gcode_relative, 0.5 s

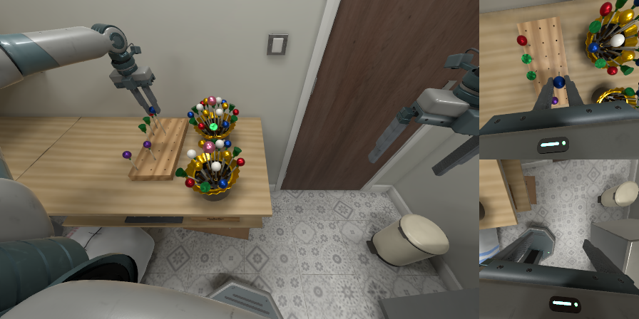R 503 -280 326, 0 0 -100, 0 -100 0, 128. L 641 543 238, 13 -6 -99, 26 -96 10, 29. Base. Camera 131 23 644, 64 19 -75, 28 -96 0

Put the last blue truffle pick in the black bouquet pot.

T1 G91 G1 X0.0 Y0.3 Z0.1
T2 G91 G1 X-87.9 Y-68.4 Z19.8 A-11.2 B-2.7 C-0.1 S27.5
